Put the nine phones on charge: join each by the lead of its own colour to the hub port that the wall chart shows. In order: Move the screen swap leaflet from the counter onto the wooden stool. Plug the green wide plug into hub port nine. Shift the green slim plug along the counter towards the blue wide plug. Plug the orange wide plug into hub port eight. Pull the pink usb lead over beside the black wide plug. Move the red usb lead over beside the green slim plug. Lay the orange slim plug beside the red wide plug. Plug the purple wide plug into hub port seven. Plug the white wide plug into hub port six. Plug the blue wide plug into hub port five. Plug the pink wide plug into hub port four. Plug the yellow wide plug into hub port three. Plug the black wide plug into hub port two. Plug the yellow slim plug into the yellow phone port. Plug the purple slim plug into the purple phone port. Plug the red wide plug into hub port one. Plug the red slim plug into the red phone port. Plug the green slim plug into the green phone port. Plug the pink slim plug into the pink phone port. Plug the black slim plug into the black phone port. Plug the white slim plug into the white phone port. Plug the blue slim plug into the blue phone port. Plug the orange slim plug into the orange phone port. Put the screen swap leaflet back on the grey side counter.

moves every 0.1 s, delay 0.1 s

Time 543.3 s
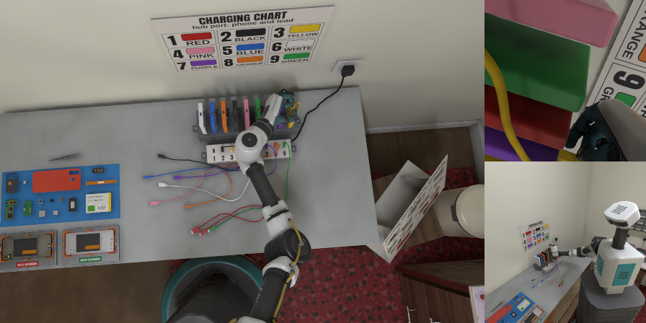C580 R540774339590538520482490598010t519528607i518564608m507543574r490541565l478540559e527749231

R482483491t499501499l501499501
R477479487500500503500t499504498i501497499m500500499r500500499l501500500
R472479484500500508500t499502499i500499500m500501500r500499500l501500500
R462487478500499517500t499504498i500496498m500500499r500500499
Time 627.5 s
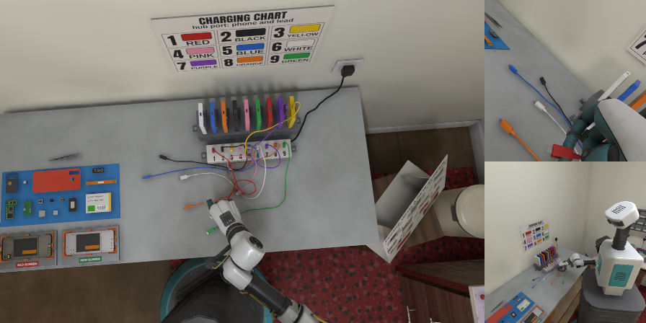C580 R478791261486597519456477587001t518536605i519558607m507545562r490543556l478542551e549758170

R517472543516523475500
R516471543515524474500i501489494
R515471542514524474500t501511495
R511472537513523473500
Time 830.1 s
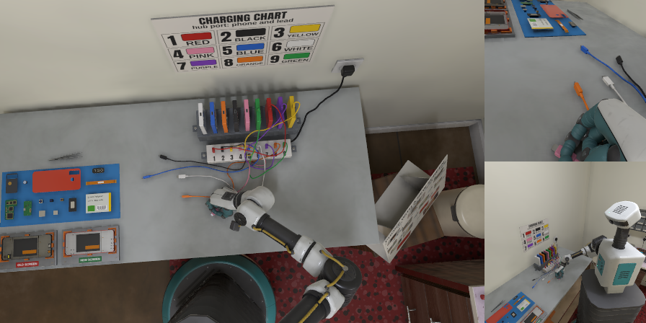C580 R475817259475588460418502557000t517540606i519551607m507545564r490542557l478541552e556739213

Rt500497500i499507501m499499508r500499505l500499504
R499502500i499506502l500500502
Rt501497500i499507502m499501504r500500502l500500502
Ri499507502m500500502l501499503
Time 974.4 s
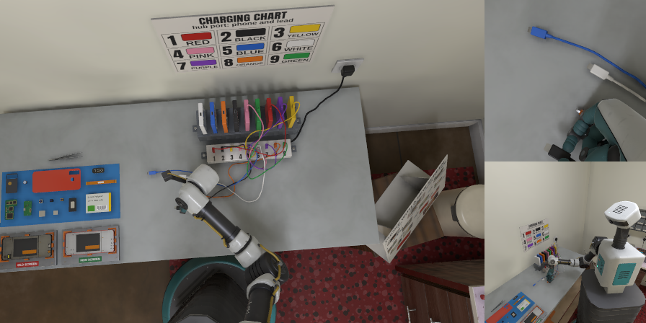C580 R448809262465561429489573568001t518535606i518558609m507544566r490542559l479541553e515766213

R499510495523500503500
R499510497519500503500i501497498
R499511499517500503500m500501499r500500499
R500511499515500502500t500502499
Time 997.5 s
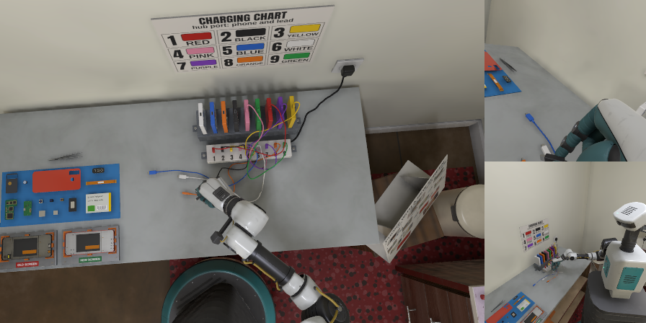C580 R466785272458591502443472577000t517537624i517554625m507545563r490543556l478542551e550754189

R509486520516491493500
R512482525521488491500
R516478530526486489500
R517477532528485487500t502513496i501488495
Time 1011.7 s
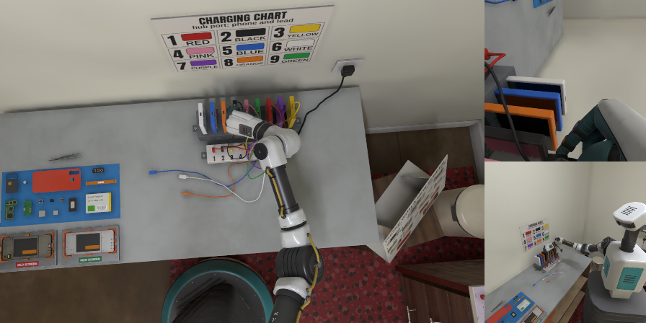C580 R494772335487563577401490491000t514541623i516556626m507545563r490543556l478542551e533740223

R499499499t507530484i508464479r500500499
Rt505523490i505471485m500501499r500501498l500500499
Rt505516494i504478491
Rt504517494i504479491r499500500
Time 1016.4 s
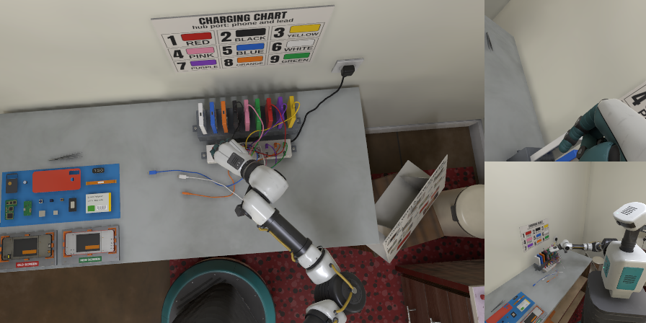C580 R481772299475591532428460557010t515529624i515565626m506543574r490540566l478539560e553743203

R481530481479525517500
R480529481479525517500
R479526482480525517500
R478525484480525517500
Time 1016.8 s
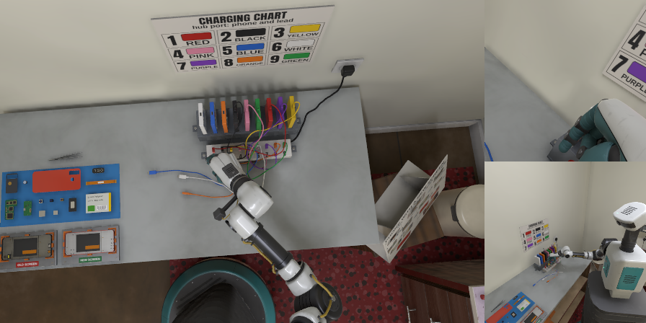C580 R473784291460590515463469588010t515529624i515565626m506543574r490540566l478539560e541759192

R477529489480525516500
R476532495480523515500
R477534502484519513500
R478533506488513509500
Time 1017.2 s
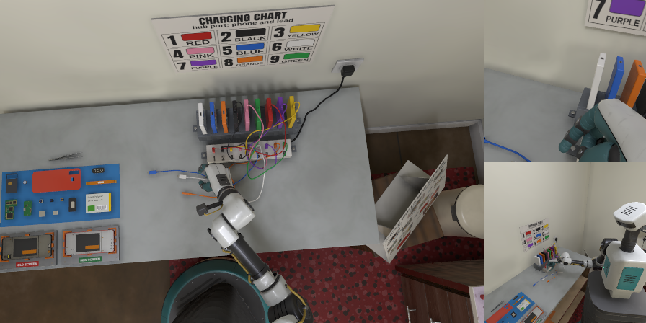C580 R464794287445583508498489599010t515529624i515565626m506543574r490540566l478539560e527767187

R481528505494507504500
R484520503498502501500
R491511500
hold
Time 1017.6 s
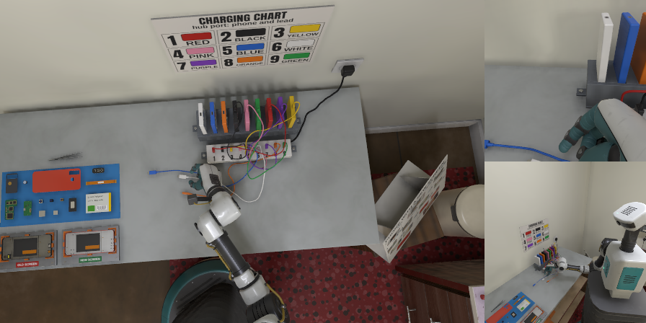C580 R456806289439579506510500599010t515529624i515565626m506543574r490540566l478539560e513771187

hold
hold
hold
R494508501501500500500
R490515502503500500500
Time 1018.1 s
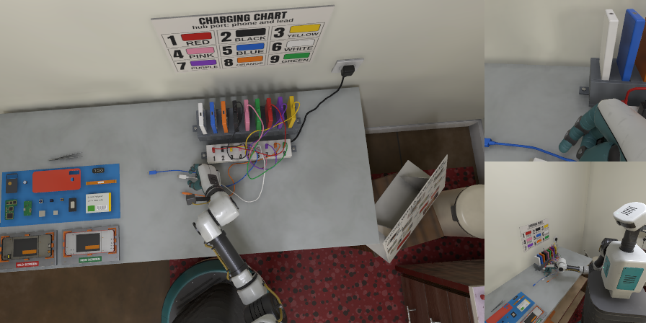C580 R455806289439579506510500599010t515529624i515565626m506543574r490540566l478539560e512771187

R488517502503500500500
R490515501502500500500
R492512501
R493509500
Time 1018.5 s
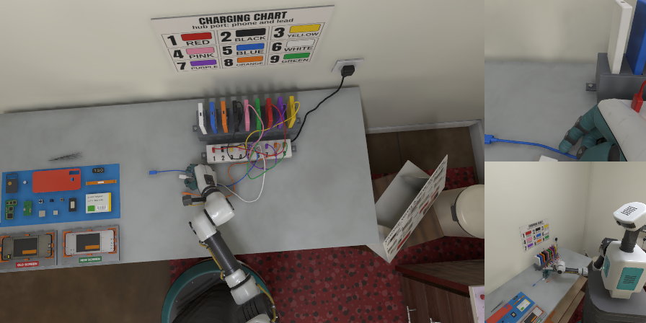C580 R451812290439579509510497599010t515529624i515565626m506543574r490540566l478539560e507772186

R494506500
R496505500
hold
R498505499t499500500
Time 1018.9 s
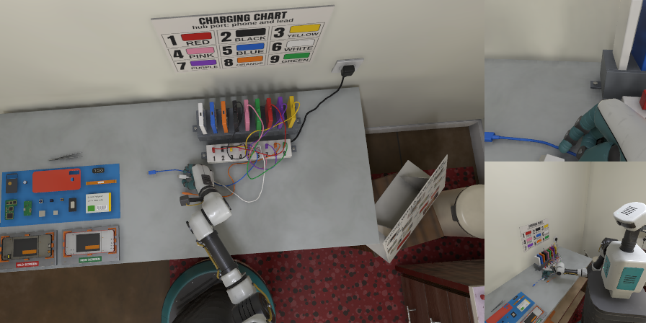C580 R449814291439579509510496599010t516529624i515564625m506543574r490540566l478539560e504772187

Rt499504500i500496500
hold
Rt499504500i500495500
Rt499504500i501494500
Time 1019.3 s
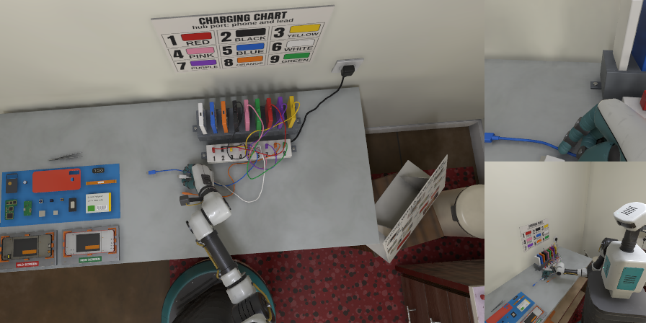C580 R449814291439579509510496599007t516531624i515562626m506543574r490540566l478539560e504772187

Rt499504500i501493500
Rt499504500i500498499
Rt499504500
Rt499505500
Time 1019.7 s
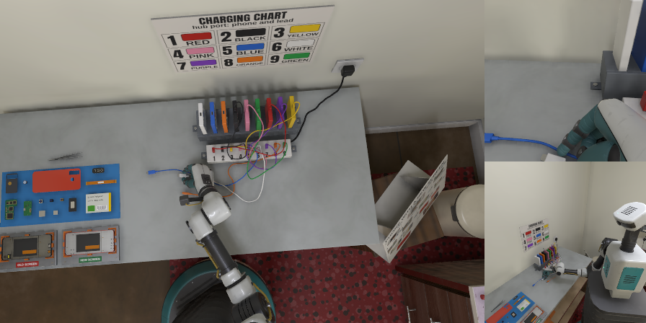C580 R449814291439579510510496599002t516535624i516560626m506543574r490540566l478539560e504772187

Rt499505500
Rt499501499
Rt500509497i502489497m500500499r500501498l500500499
Rt501517493i504480493m500500497r500500497l501500497
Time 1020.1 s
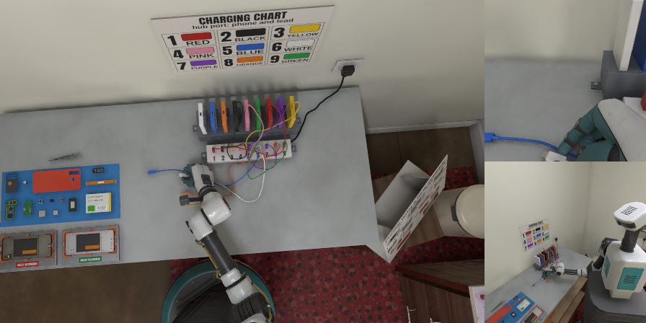C580 R449814291439578510510496599000t516538624i515561626m506543574r490540566l478539559e504772187

Rt501521491i504476490r500500497
Rt500515495i502483494m500500497r500500497l501501497
Rt499508497i499490496m500500497r500500497l501500497
Rt498508497i497489496m500500497r500500497l500500498
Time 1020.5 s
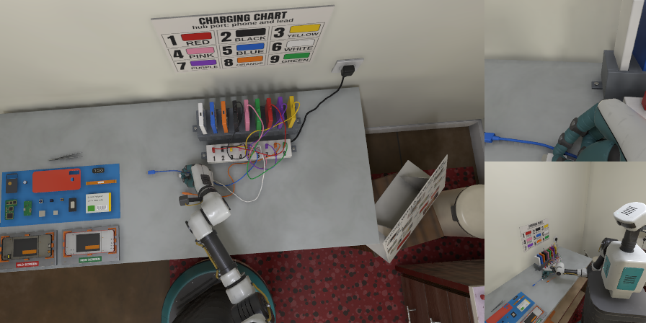C580 R448814291439578509510496599000t518544622i519555625m506543570r490540562l479539556e504772187

Rt500510496i501488495m500500497r500501497l500501498
Rt500511495i501487494m500500497
Rt501512495i502486494r500501498l500501499
Rl500501499
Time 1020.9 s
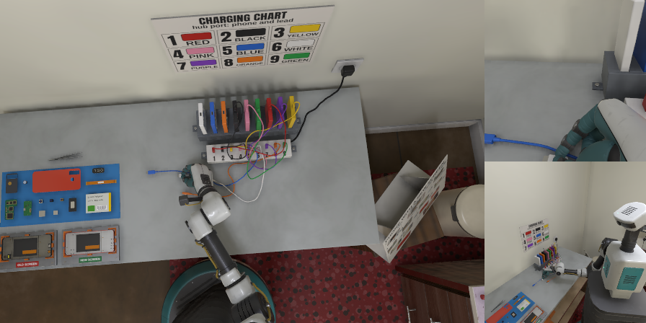C580 R448814291438578510510496599000t516543623i517555624m506543567r490541559l479540554e504772187

R502505497t500506497i501491496m500500501r500500501l500500501
R501502497t499496500i499501499m500500505r500500503
R501498498t499477502i498519501m500500504r500499504l501497504
R501493498500500499500t499476502i498521502m500500503l501498504
R506487498t499480501m500500502r500500502
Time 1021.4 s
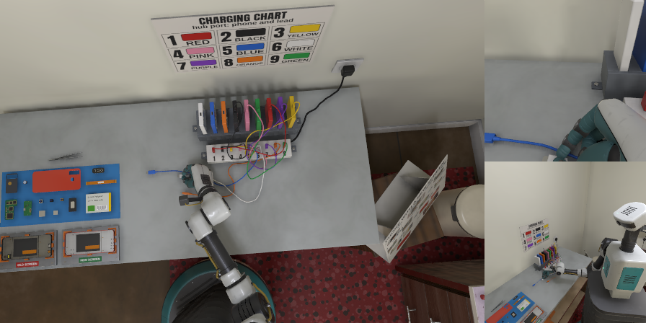C580 R449814291439579509510497599000t516538623i516558624m506543570r490541561l479540555e504772187

R511485498m500500502r500500502l500500502
R513486498t500497500m500500502r500500502
R511488498m500500502r500500502l500500501
R506494498m500500502r500500502l500501501
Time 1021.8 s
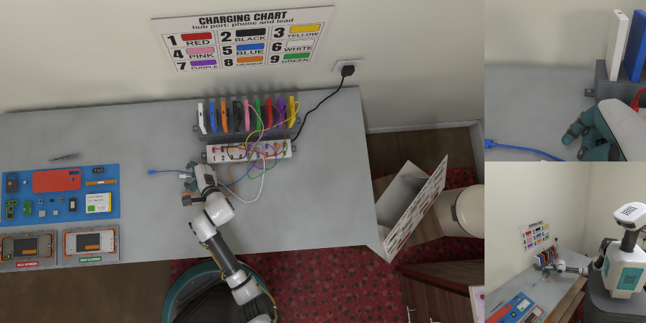C580 R453808290439579509510496599026t515518624i515575626m506543572r490540564l479538558e509772186

Rt500501500
hold
hold
Rt500499500i500501500
Rt500493501i500509501
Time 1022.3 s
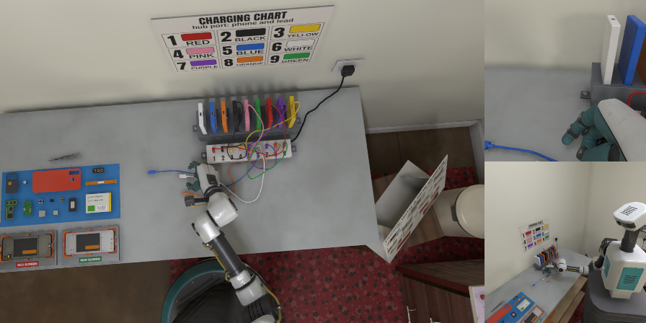C580 R454806290439579509510496599026t515518624i515576626m506543574r490540566l479539559e511771186

Rt500482501i500519500
Rt500474499i500525498
Rt500477498i500521497
hold
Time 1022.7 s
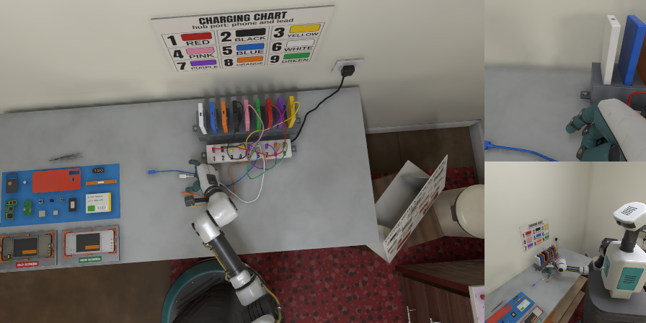C580 R454806290439579509510496599058t515498625i515598625m506543574r490540566l479539559e511771186

hold
hold
Rt500499500
R498503500500499499500t500514501i500488502
R496507501500498497500
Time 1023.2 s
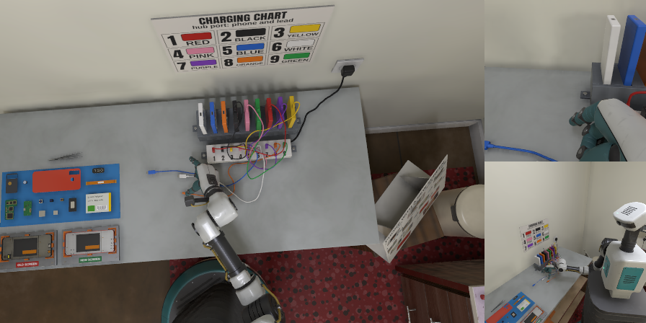C580 R454806290439579509510496599071t515488623i515606624m506543574r490540566l479539559e511771186

R494511502499497495500t500513501i500487500
R492512502499496494500i500489492
R492512501499496494500t500502497i500488486
R493511501500497494500t500506493i501489484
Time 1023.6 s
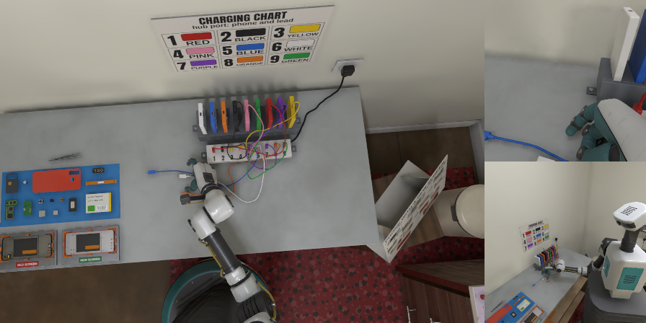C580 R452810291445583505505497600046t515503625i515586621m506543574r490540566l479539559e508771188

R495509501500498496500t501510485i502490489
Rt501510484i502490495
Rt501510488i501490499
Rt501511495i501495500
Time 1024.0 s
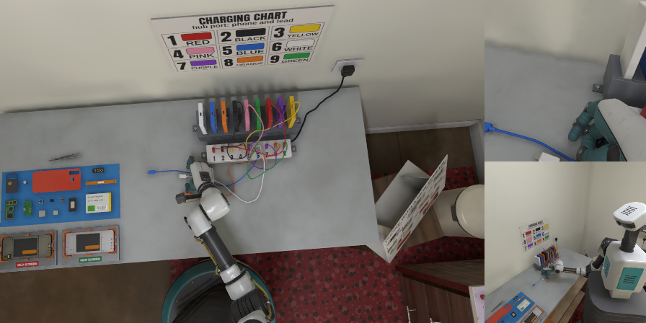C580 R451813291448586504502497600028t516515609i517572607m506543574r490540566l479539559e504771190

Rt501510498i501495500
R500501499t500504500i500499500
Rt500501499i501495498m500500498r500500498l500500499
Rt500501500i500498500m500500501r499500500l501500500
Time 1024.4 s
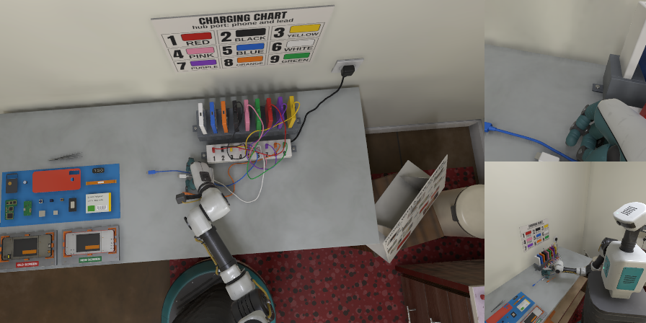C580 R451813291448586504502497600015t517525607i517567607m506543574r490540566l479539559e504771189

Rt501503500m500500501
Rt501504500r500500501l500500501
R500501500500499499500t500502500i500498500
Rt500506498i501493498m500500498r500500498l500500498
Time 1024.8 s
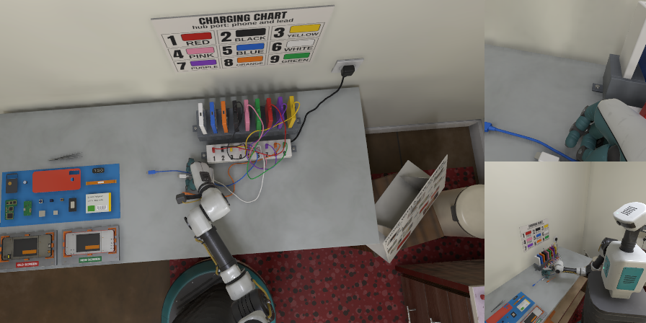C580 R451813291448586504502497600012t518528606i518565607m506543574r490540566l479539560e504771189

Rt499500500i500499500m500501500r500501500l501500500
R499500499t500500501i500502501r500500501
Rt500499501m500500501r500500501l500500501
hold
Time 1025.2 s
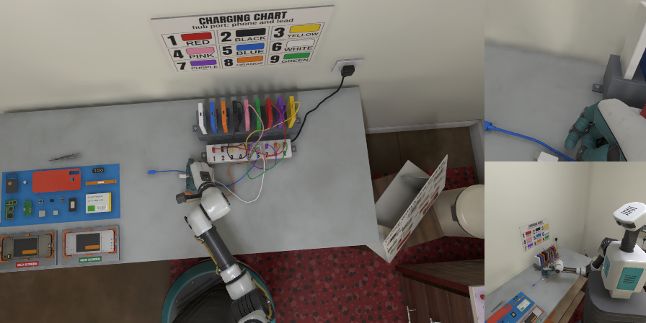C580 R451813291449586503501497600010t517529606i518564608m506544574r490540566l479539560e504771190

hold
R495507500
R492513500500501501500
R491514500
R493511499
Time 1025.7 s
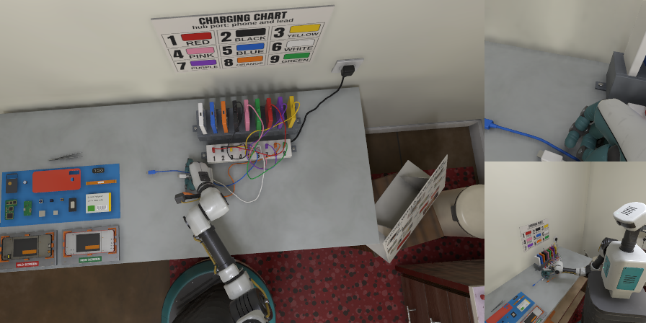C580 R449817291448585503502497600009t517530606i518564608m506543574r490540566l478539560e501771190

R494508499
R496507499
hold
Ri499501501
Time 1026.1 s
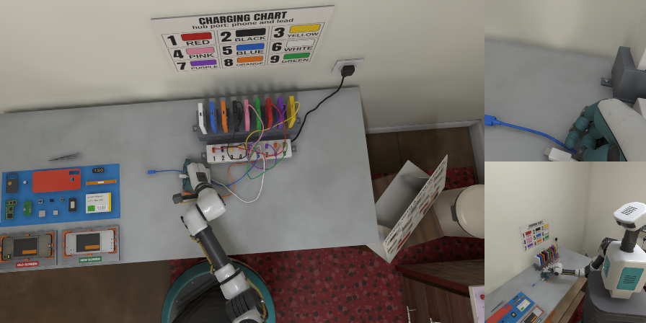C580 R447819292448585504502497600009t517530606i518564607m506543574r490540566l478539560e500771190

R498505499t500504501i500496501
hold
hold
Rt500503500i500500501
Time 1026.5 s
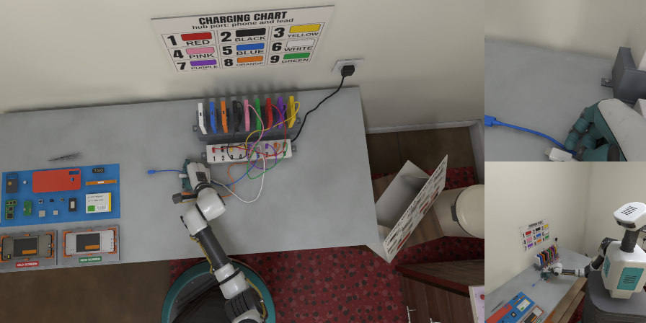C580 R447819292448585504502497600005t518533606i518561607m506543574r490540566l478539560e499771190

hold
Rt499499500i500500501
Rt499500499i500497499m500500499r500500499l500500499
Rt500503498i501494498m500500497r500500497l501500497
Rt500506497i501492497
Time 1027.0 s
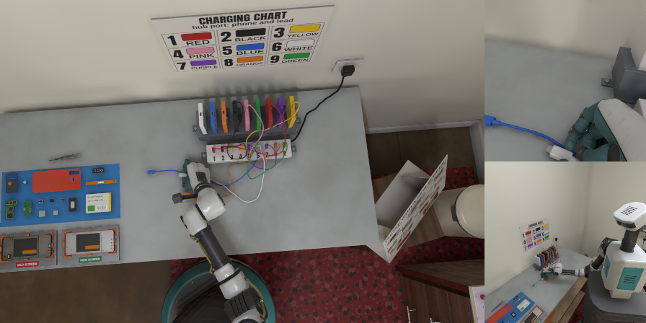C580 R447819292448585504502497600003t518534606i518561607m506543574r490540566l478539559e499771190

Rm500500497r500500497
Rm500500497r500500497l501500498
Ri501493498m500500497l501500498
Rm500500497r500500497l500500498
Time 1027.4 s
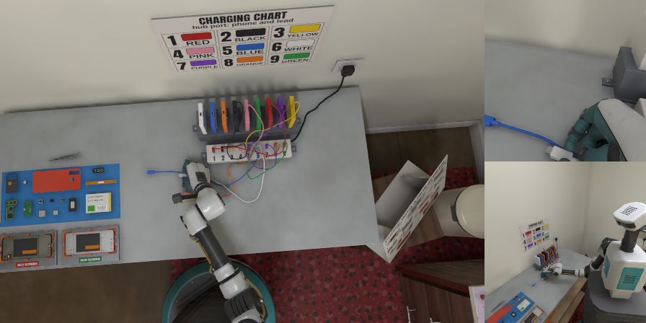C580 R447819292448585504502497600001t518535605i518559606m507543569r490540562l479539556e499771190

Rt500506498m500500497r500500497l500500498
Rt500506497m500500497l500500498
Rm500500497r500501497l500501498
hold
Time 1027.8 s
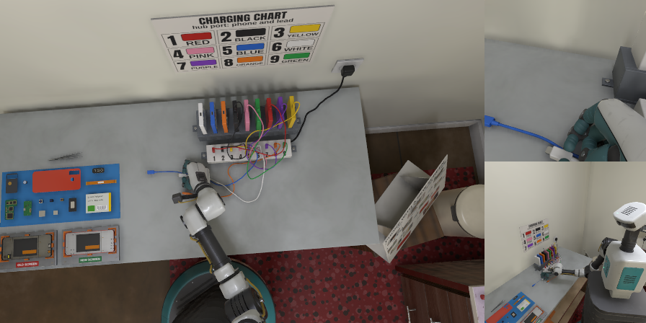C580 R447819292448585504502497600001t518535606i518559607m507543566r490540559l479540553e499771190

Rt501509496i502491496m500501498l500501498
R500502498i502490496r500501499l500501499
R500501498t501510495m500501499l500501499
R499500498m500501499r499502499
R499499498
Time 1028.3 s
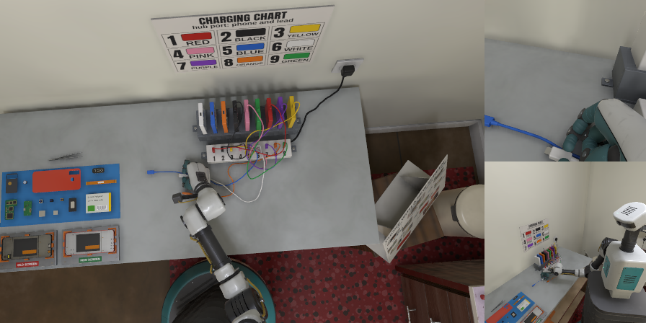C580 R447819292448585504502497600001t518535606i519558607m507544563r490541557l478541551e499771190

R499497499t500509496
R499496499t500506497i500494497
R500496500t500505498i500495498
R500497499
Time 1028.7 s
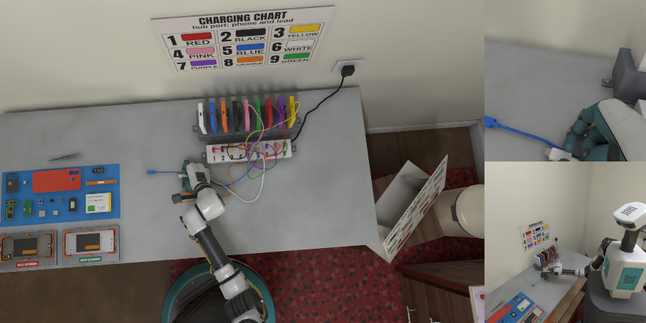C580 R447817291448585504502497600002t518535606i519558608m507545563r490542556l478542551e499771190

hold
hold
hold
R493499499
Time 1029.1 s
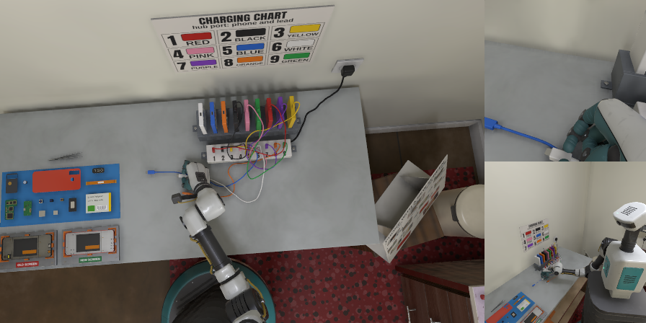C580 R447817291448585504502497600002t518535606i518558608m507545563r490543556l478542551e500771190

R488497499
R484496499
R483497500
R479499502
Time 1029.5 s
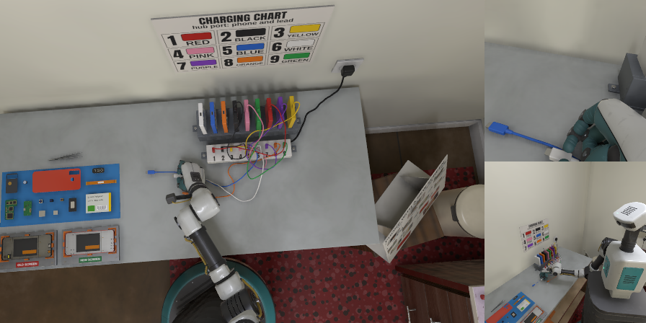C580 R442815291448585504502497600002t518535606i518558608m507545563r490543556l478542551e497771190

R476501503
R474501504
R474501503
R474500503
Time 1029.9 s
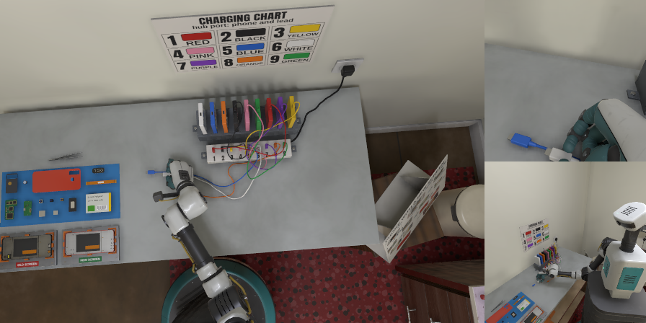C580 R432815293448586503502497600002t518535606i518558608m507545563r490543556l478542551e488769192

R475500503
R479500503
R486501502
R495502500
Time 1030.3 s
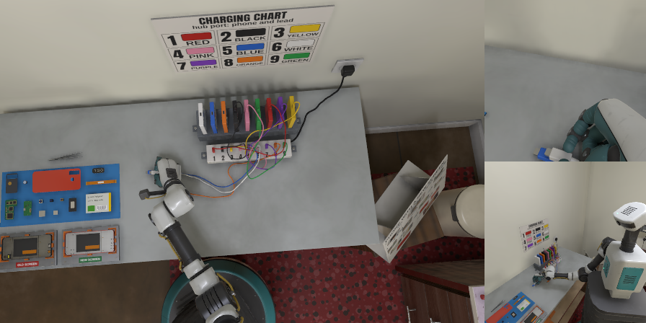C580 R423815295448586503502497600002t518535606i518558608m507545563r490543556l478542551e480766195

R502502500
R505502500
hold
hold
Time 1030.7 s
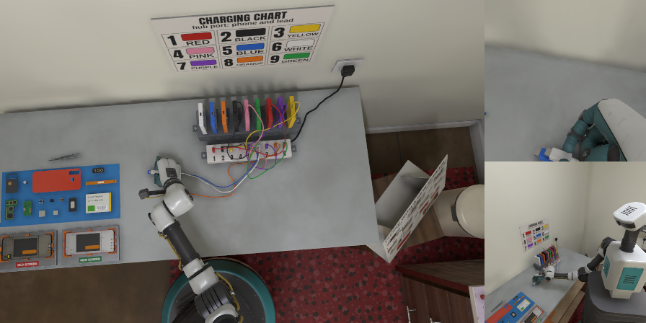C580 R423816295448585504502497600002t518535606i518558608m507545563r490543556l478542551e479765196

hold
R499501499
R499502499
R499503499
Rt501504498i501496498
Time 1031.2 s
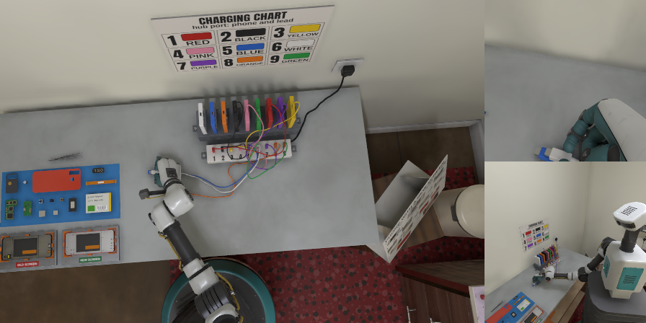C580 R423816295448585504502497600002t518535606i518558608m507545563r490543556l478542551e479765196

Rt500501499i500499499
Rt500499500i500501500
Rt500497500i500503500
Ri500502500
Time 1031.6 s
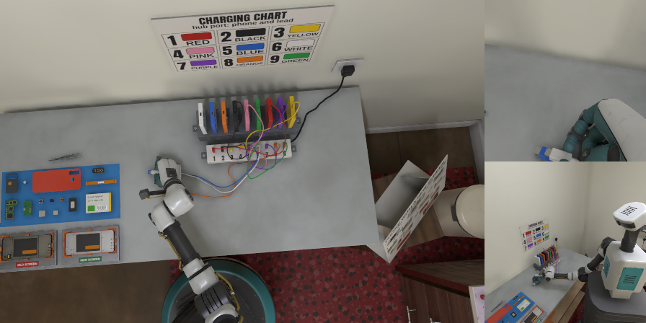C580 R423816295448585504502497600003t518534606i518559608m507545563r490543556l478542551e479765196

hold
R500501500t500501500i500501500m500499505r500500503l500499501
R500503500t500501500m500498507r500499504l501498505
R499504499m500499508r500498507l500499504
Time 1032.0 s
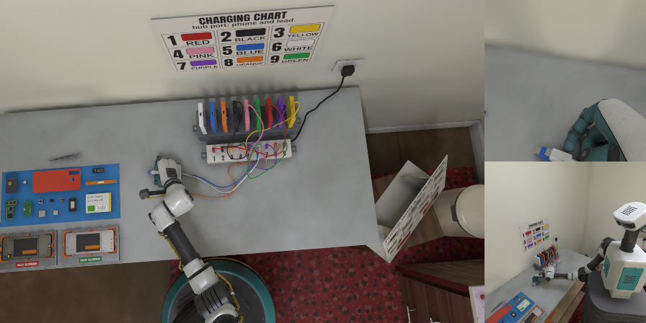C580 R423817295448585504502497600005t518532606i518561608m507544565r490542558l478541552e479765196

R499505499m500500506l500499503
R499505499m500500504r500499505l500500502
Rr500500502
Rm500500502r500500502l501500502
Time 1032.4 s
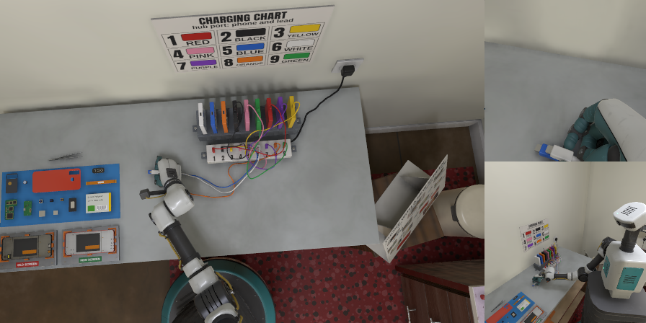C580 R423818295448585503502497600005t518533606i518561608m507543573r490540564l478540556e479765196

hold
Rt500505500i500495500r500500501l501499503
hold
Ri501495500
